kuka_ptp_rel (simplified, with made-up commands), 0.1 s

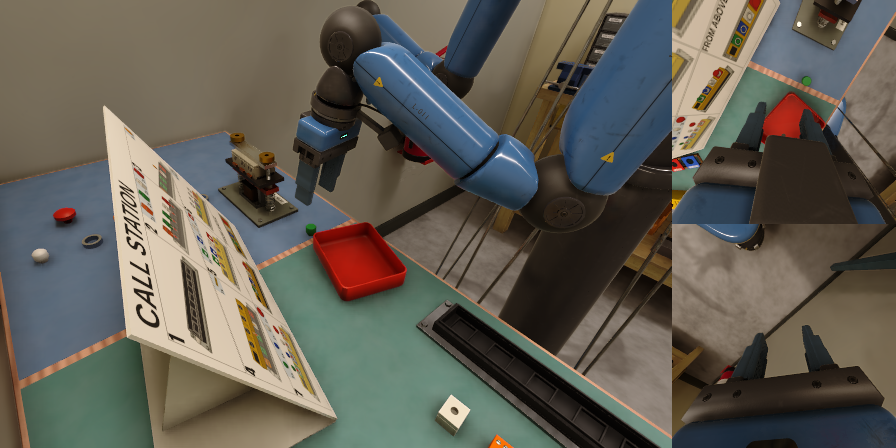R joints 49 9 105 0 -114 31, 343 -520 104, 1 0 -100, 99 17 0, 50. L joints -20 1 121 0 -112 -15, 434 88 144, 18 -7 -98, -57 -82 -5, 50. Torso joints 800. Base. Camera 404 580 440, -1 -80 -60, -100 -2 5

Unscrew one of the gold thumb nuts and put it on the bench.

R: PTP_REL {A1 -2.06, A2 -0.54, A3 1.10, A4 0.05, A5 -0.11, A6 4.44}
L: PTP_REL {A1 -0.42, A2 0.34, A3 0.22, A4 0.03, A5 -0.02, A6 -0.40}
